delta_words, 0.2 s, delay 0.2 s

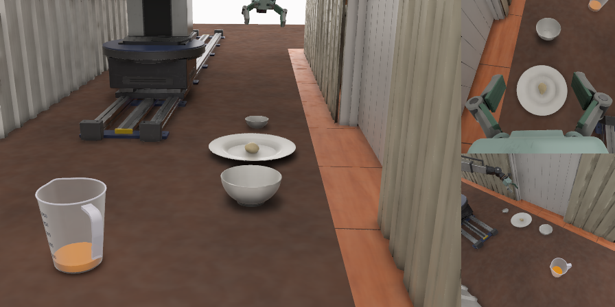R 103 161 1652, 2 62 -78, -99 -8 -9, 96. Base. Camera 554, 0 33 95, 100 0 0

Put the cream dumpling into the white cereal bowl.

R down 8
